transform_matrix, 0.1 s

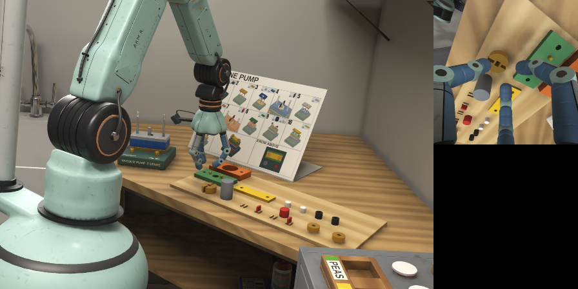R 394 39 87, 1 1 -100, 100 2 1, 35, tips 0 -30 145, 20 12 144, -20 12 144. Base. Camera -626 -762 558, 76 57 -31, 62 -78 7
matrix: -0.024 1.000 0.011 0.394 1.000 0.024 0.007 0.039 0.007 0.011 -1.000 0.087; gripper: 0.035; thumb: 0.000 -0.030 0.145; index: 0.020 0.012 0.144; middle: -0.020 0.012 0.144
base: 0.000 0.000 0.000

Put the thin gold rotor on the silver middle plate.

matrix: 0.001 1.000 0.013 0.390 1.000 -0.001 -0.001 0.024 -0.001 0.013 -1.000 0.063; gripper: 0.047; thumb: 0.000 -0.033 0.147; index: 0.028 0.017 0.147; middle: -0.029 0.017 0.147
